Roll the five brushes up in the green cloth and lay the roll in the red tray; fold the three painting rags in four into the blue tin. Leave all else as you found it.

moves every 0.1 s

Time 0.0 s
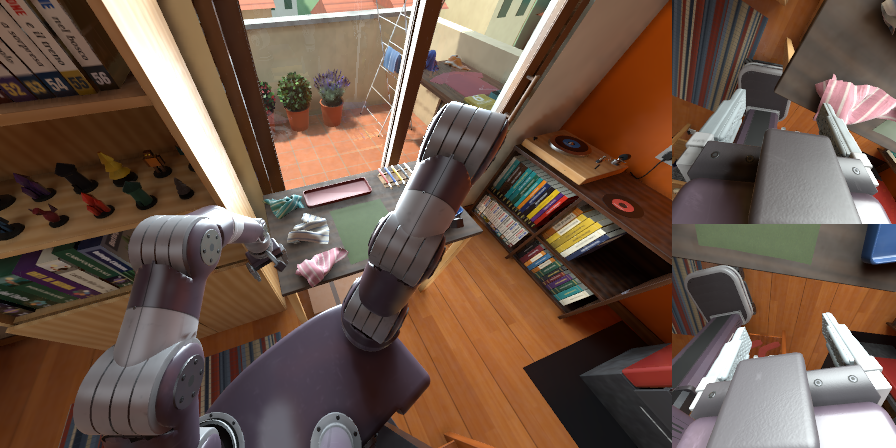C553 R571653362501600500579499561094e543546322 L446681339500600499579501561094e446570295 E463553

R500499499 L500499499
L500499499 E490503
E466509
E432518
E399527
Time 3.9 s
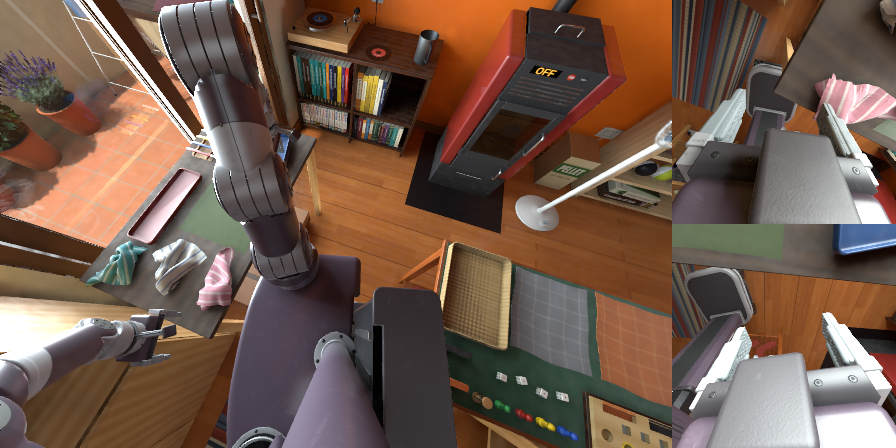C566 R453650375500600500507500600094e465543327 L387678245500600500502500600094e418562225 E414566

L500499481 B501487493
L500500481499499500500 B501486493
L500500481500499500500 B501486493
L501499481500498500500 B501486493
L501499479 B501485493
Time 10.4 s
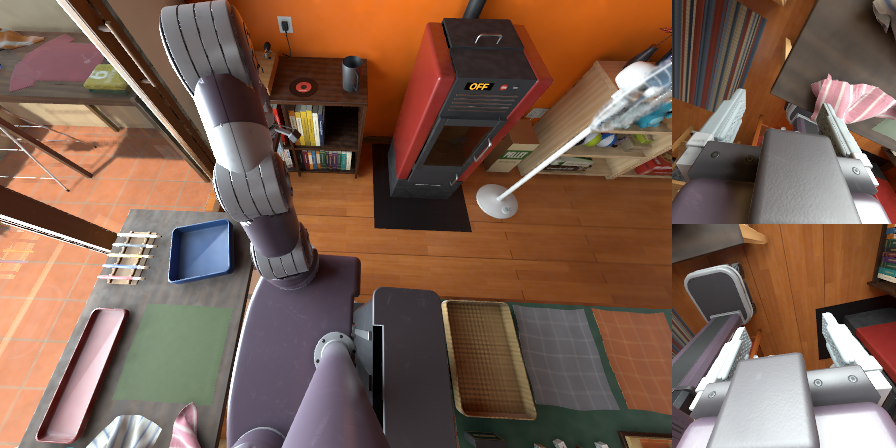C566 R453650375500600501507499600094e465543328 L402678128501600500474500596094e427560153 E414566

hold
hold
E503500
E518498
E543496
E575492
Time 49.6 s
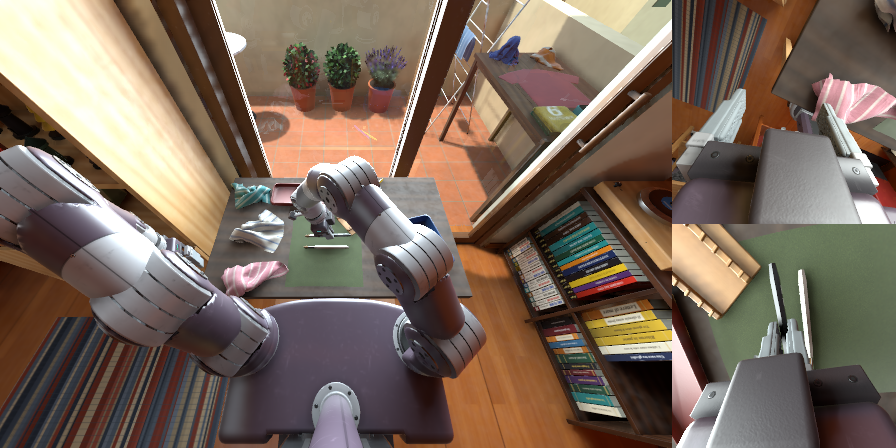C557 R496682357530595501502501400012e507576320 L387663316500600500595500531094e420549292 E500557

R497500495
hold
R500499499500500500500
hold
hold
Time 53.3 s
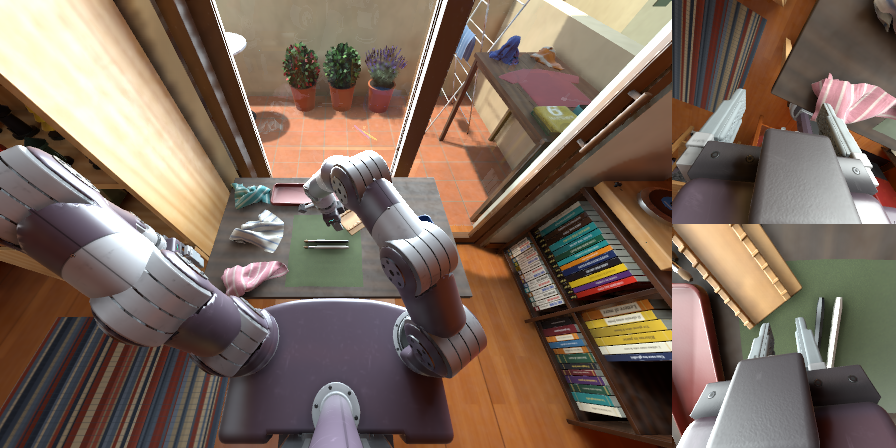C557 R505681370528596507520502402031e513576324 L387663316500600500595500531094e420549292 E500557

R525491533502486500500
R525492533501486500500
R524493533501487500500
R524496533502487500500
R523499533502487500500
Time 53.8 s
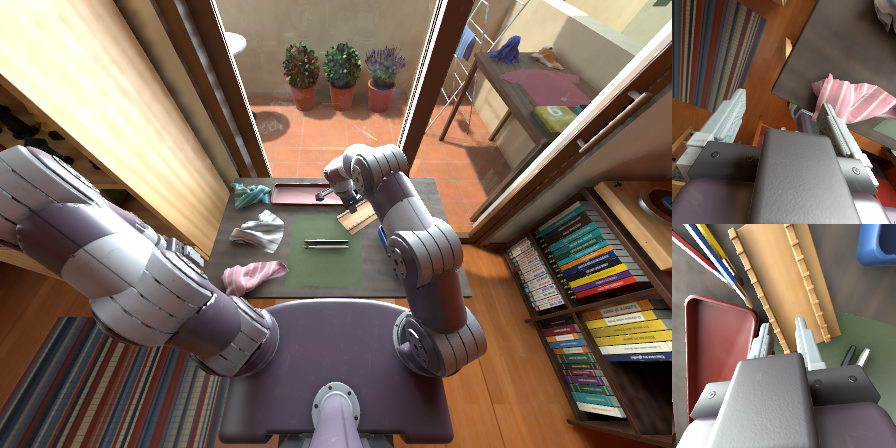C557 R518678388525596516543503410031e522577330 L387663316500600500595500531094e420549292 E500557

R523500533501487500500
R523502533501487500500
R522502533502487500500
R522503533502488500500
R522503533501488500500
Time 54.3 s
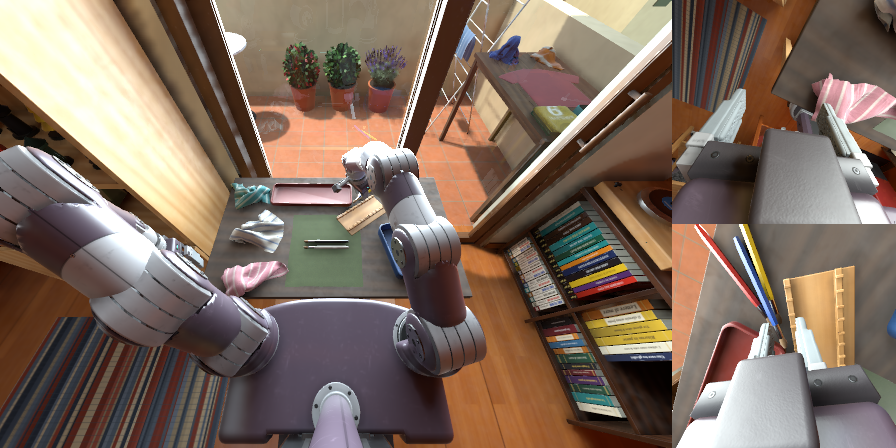C557 R529679406521595522562504422031e530584337 L387663316500600500595500531094e420549292 E500557

R522503532501488500500
R520502530502488500500
R517502526502489500500
R512501518501493500500
R507500510501496500500
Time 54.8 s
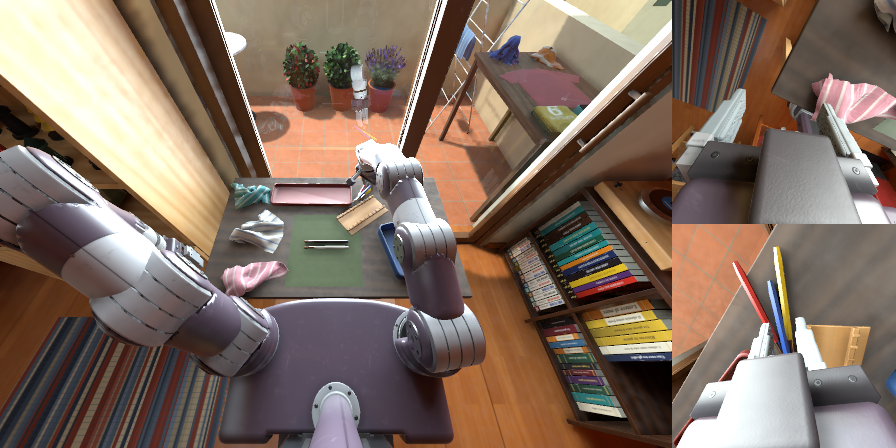C557 R537680419517595526575505434031e537594343 L386663315500600500595500531094e419549291 E500557

hold
R501499500
R501499499
hold
R502500500
R504503503
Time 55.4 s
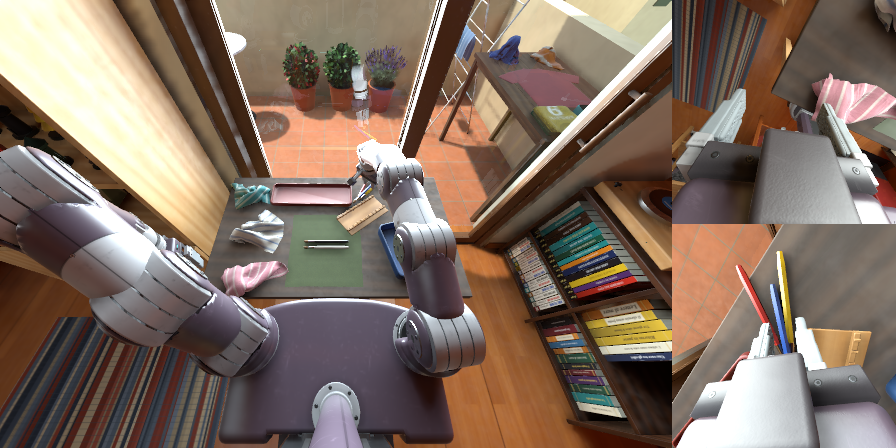C557 R538680420517595527576505435031e538595343 L386663316500600500595500531094e419549292 E500557

R507507507
R509509509
R510509509500500501500
R509508508
R508508508
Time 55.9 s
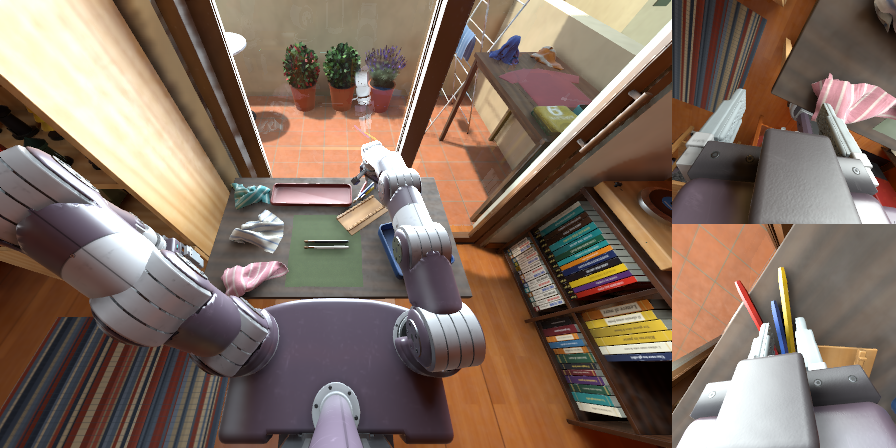C557 R542685425516595526576505435031e540605345 L386663315500600500595500531094e419549291 E500557

R505507505
R503505502
R502504501
R502504499
R501504499
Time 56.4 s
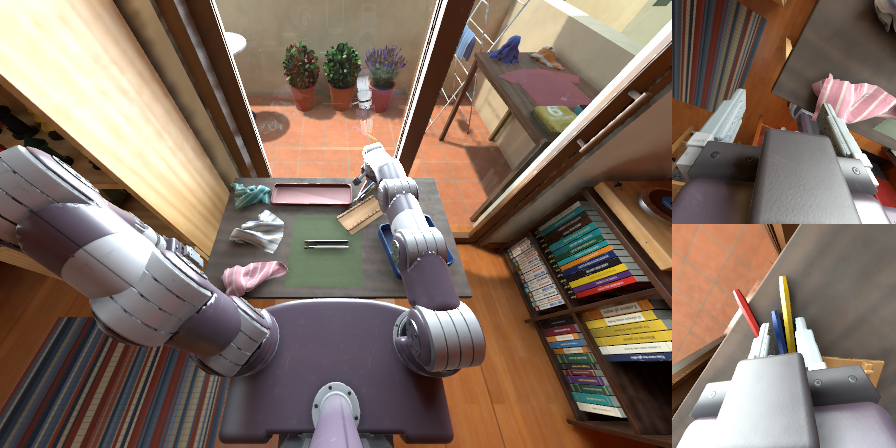C557 R543688426516595526576505435031e541612346 L386663315500600500595500531094e419549292 E500557

R501503499
R500504499
R501504499
hold
hold
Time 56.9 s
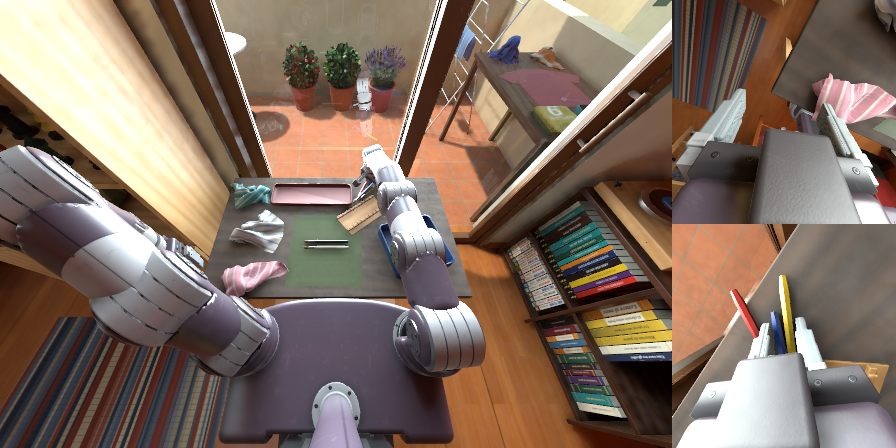C557 R543690427516595527576505435031e541615346 L386663316500600500595500531094e419549292 E500557

R501500499500500500496
hold
R501500499500500500496
hold
R501500499500500500496
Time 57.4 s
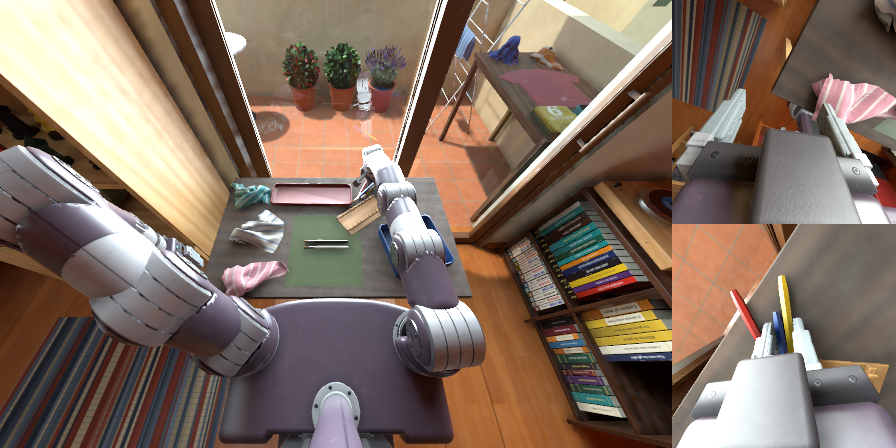C557 R543690427516595526576505435025e541616346 L386663316500600500595500531094e419549292 E500557

hold
R501501498500500500496
hold
R501500499501500500496
hold
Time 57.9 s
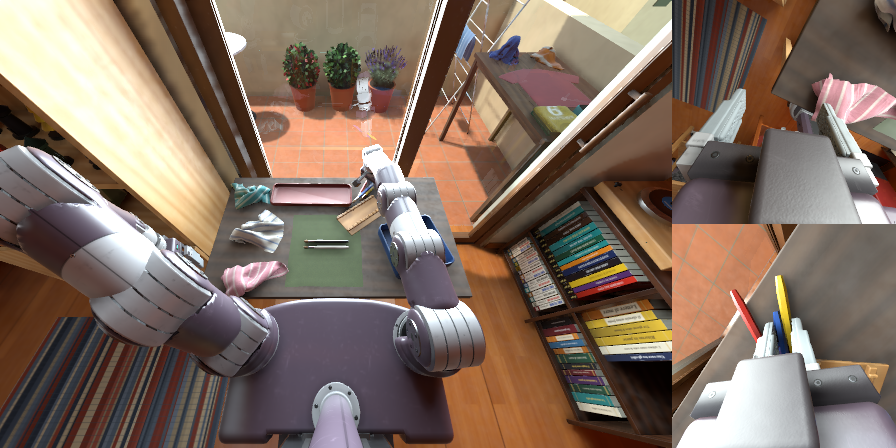C557 R543690427517595527576505435022e541616346 L386663316500600500595500531094e419549292 E500557

hold
hold
hold
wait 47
R501497498
R501494498
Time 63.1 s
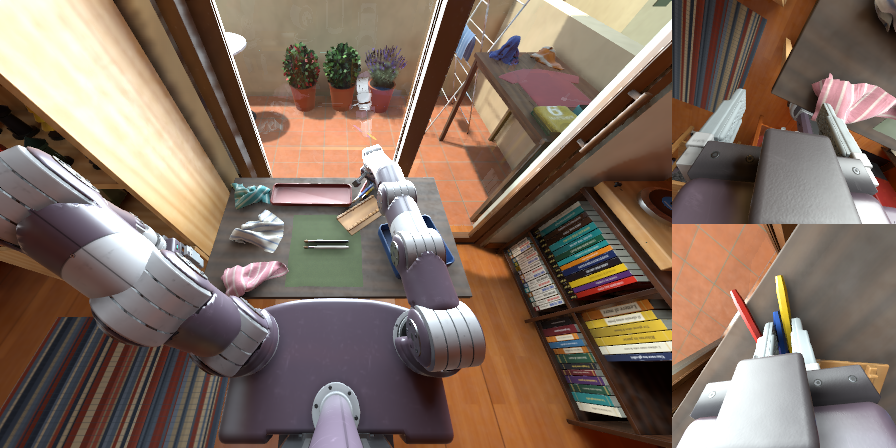C557 R543690427517595527576505435021e541614346 L386663316500600500595500531094e419549292 E500557

R501491497
R500490496
R500486496
R501485495
R501484495
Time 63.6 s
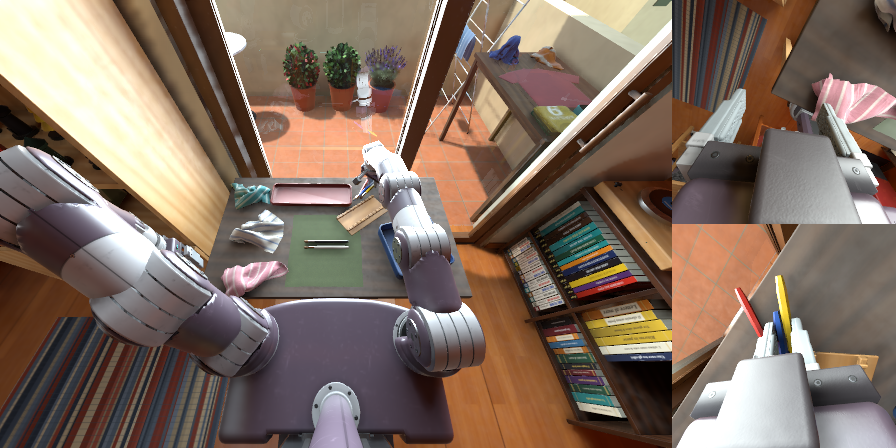C557 R543685425517595527576505435021e541606345 L386663315500600500595500531094e419549291 E500557

R501486495
R501490496
R501493497
hold
hold
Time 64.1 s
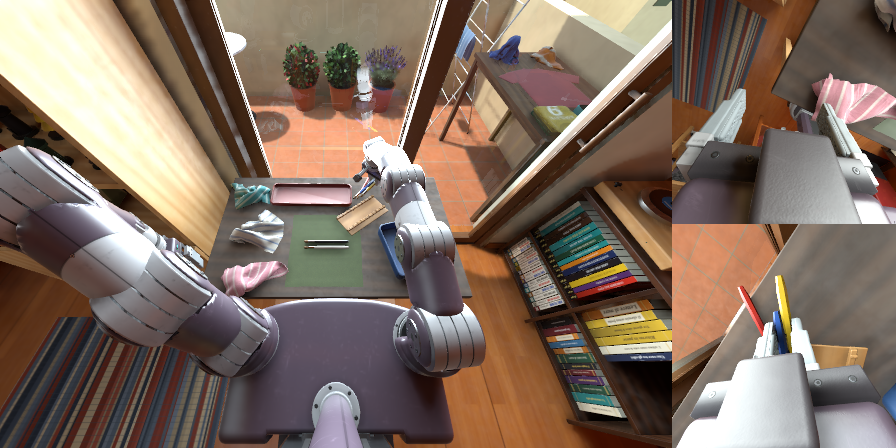C557 R543680424517595527576505435021e541600345 L386663315500600500595500531094e419549292 E500557

hold
hold
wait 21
R493497487499505500500
R485495474499510500500
R481494468500512500500
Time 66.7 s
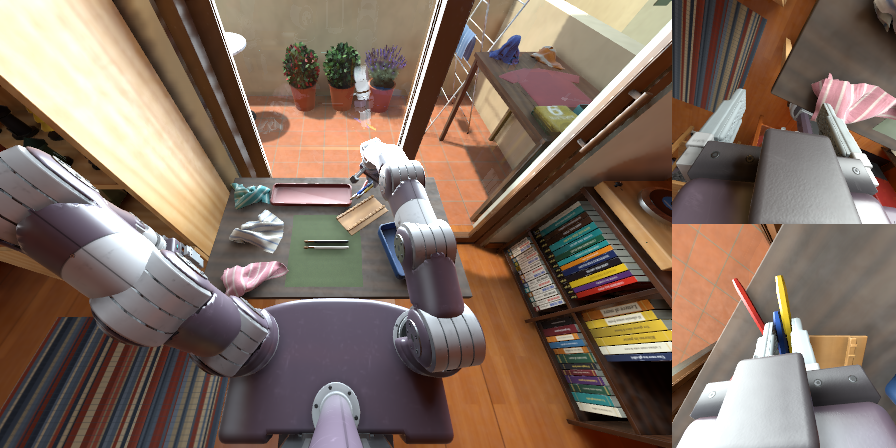C557 R540680419518595525571505430021e538595343 L386663315500600499595500531094e419549291 E500557

R480494467499513500500
R480495468499513500500
R481495468499513499500
R481495469499513499500
R481495468499513500500
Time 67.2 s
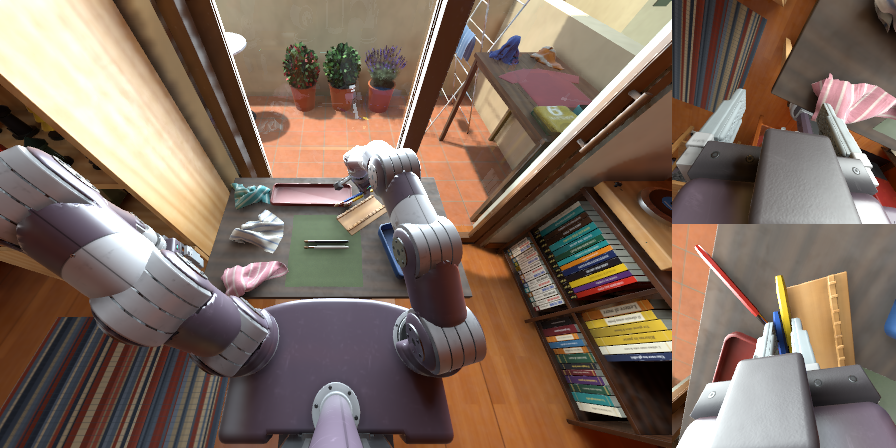C557 R530677403525595520553505415021e530583337 L386663316500600499595500531094e419549292 E500557

R481496468499512500500
R481497469499512500500
R480500470499512500500
R480503471499512500500
R480504471499511499500
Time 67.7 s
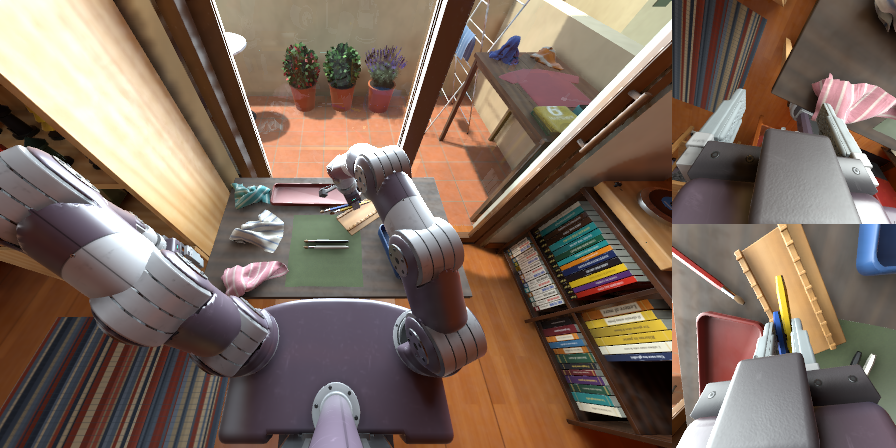C557 R519677388528595514534504406021e523578331 L387663316500600500595500531094e420549292 E500557

R480506471498511499500
R479506472498511500500
R479506472499511500500
R480506472499511500500
R480507473499511500500
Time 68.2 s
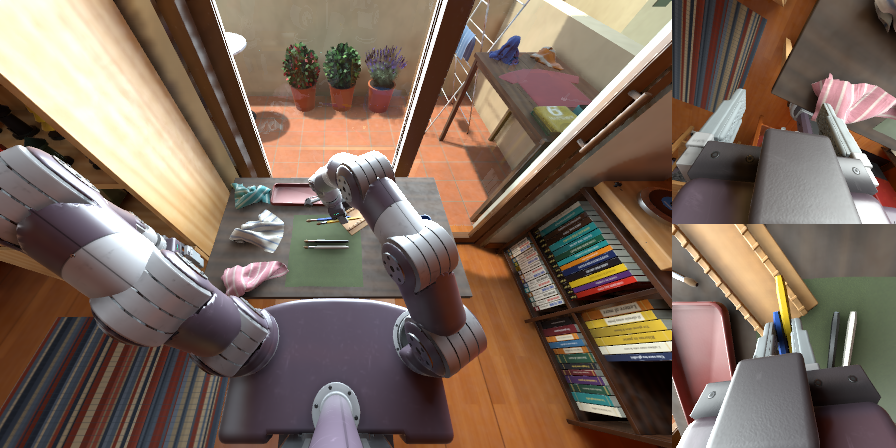C557 R508681373532595506514502401021e515578327 L387663316500600500595500531094e420549292 E500557

R481506474499510500500
R484505477499508499500
R489503484499506500500
R494502491
R498500496500501500500
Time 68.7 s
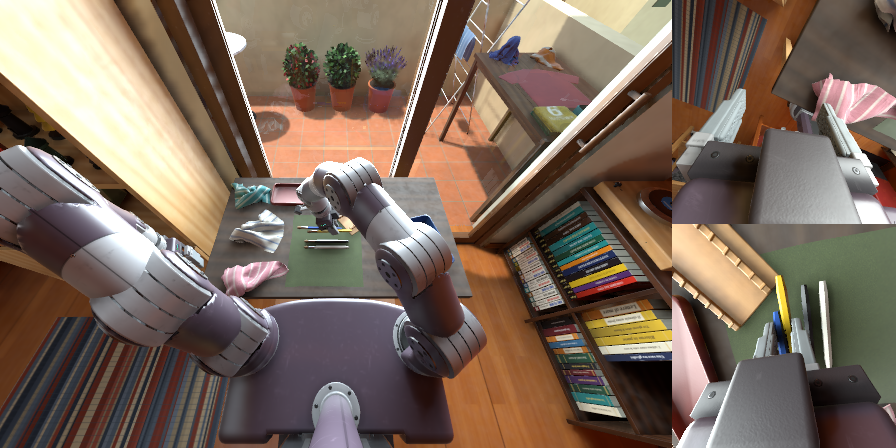C557 R500684364532595500501500400021e510580324 L387663316500600500595500531094e420549292 E500557

hold
hold
hold
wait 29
R501505499
R500511499
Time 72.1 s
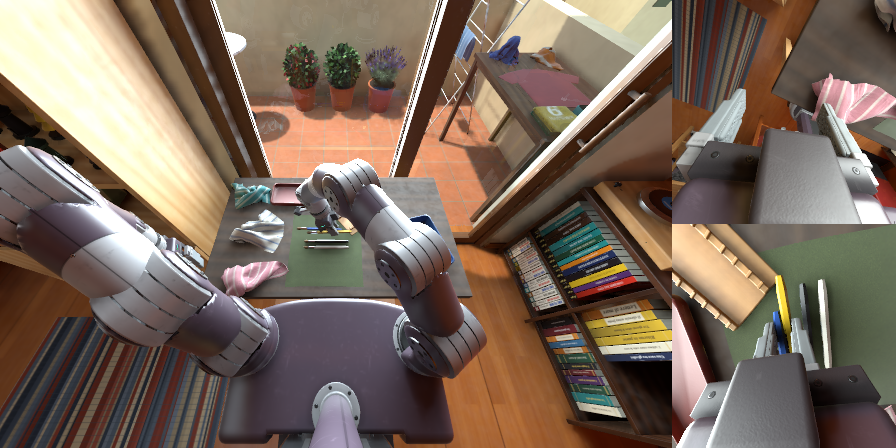C557 R500685364533594500501500400021e509581324 L387663316500600500595500531094e420549292 E500557

R500513498
R500511498
R500507497
R500504496
R501502495
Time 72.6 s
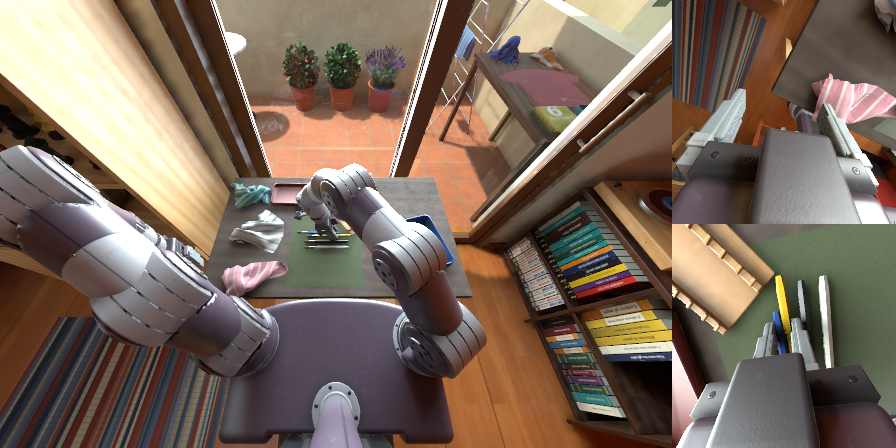C557 R500690363533594501501500400021e508584325 L387663316500600500595500531094e420549292 E500557

R501500495
R501499495
R501500495
R500500495
R501499495
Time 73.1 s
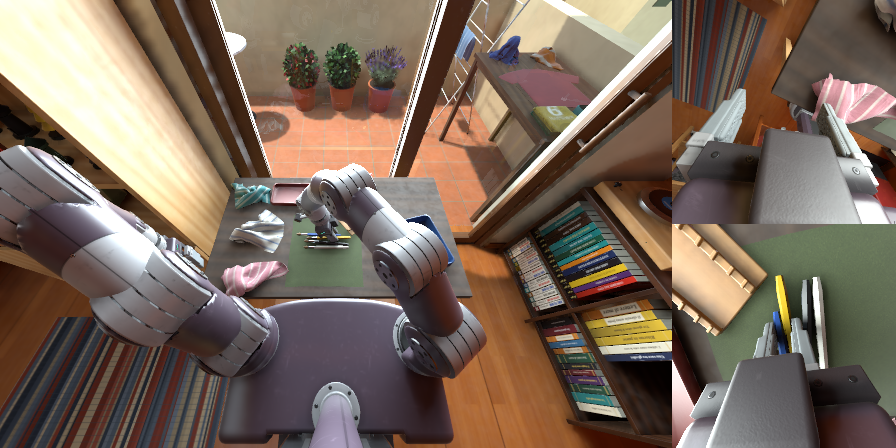C557 R500690360533594501501500400021e508583324 L387663316500600500595500531094e420549292 E500557

R501499497
hold
hold
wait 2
R501499499500500500510
R501499499500500500507
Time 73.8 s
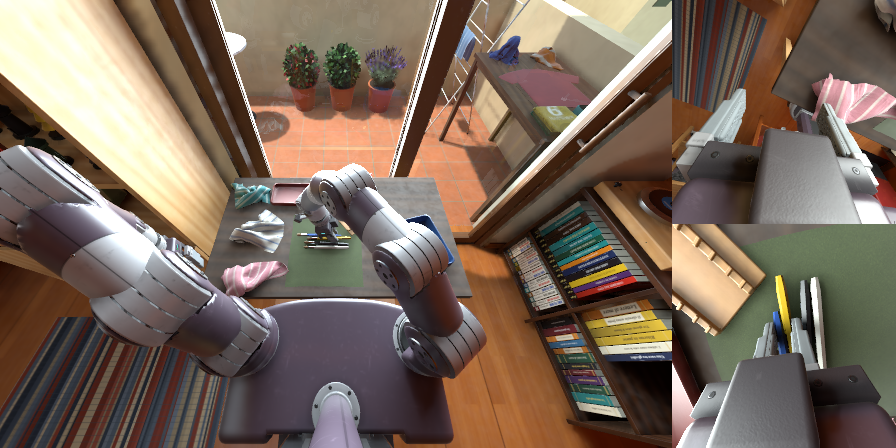C557 R500690360533594500501500400026e508583324 L387663316500600500595500531094e420549292 E500557

hold
hold
hold
hold
hold
